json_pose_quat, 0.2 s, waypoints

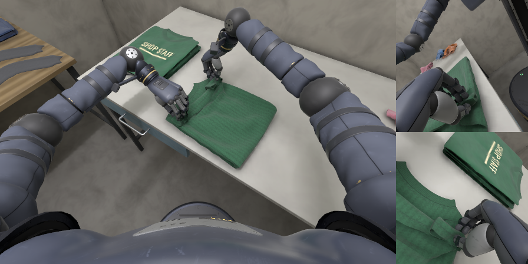R 649 -66 847, -16 -22 -96, 56 78 -27, 8, tips 16 35 123, 22 57 126, 3 59 125, -13 61 123, -29 63 110. L 460 73 847, -22 -30 -93, 54 75 -38, 10, tips 15 -34 124, 21 -58 126, 4 -59 125, -14 -60 123, -29 -62 111. Base. Head 0 60. Camera 117 -1 1331, 50 0 -87, 0 -100 0
{"right": {"position": [0.649, -0.066, 0.847], "rotation": [0.043, -0.305, -0.943, 0.129], "gripper": 0.008, "thumb": [0.016, 0.035, 0.123], "index": [0.022, 0.057, 0.126], "middle": [0.003, 0.059, 0.125], "ring": [-0.013, 0.061, 0.123], "little": [-0.029, 0.063, 0.110]}, "left": {"position": [0.460, 0.073, 0.847], "rotation": [0.059, -0.301, -0.934, 0.182], "gripper": 0.010, "thumb": [0.015, -0.034, 0.124], "index": [0.021, -0.058, 0.126], "middle": [0.004, -0.059, 0.125], "ring": [-0.014, -0.060, 0.123], "little": [-0.029, -0.062, 0.111]}, "base": [0.000, 0.000, 0.000], "head": [-0.002, 1.048]}

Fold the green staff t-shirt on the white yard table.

{"right": {"position": [0.649, -0.065, 0.845], "rotation": [0.032, -0.307, -0.947, 0.093], "gripper": 0.037, "thumb": [0.015, 0.020, 0.124], "index": [0.021, 0.073, 0.125], "middle": [0.004, 0.072, 0.125], "ring": [-0.013, 0.070, 0.122], "little": [-0.029, 0.070, 0.110]}, "left": {"position": [0.461, 0.074, 0.846], "rotation": [0.045, -0.303, -0.941, 0.141], "gripper": 0.037, "thumb": [0.015, -0.020, 0.124], "index": [0.021, -0.074, 0.125], "middle": [0.004, -0.073, 0.125], "ring": [-0.013, -0.070, 0.122], "little": [-0.028, -0.070, 0.110]}}
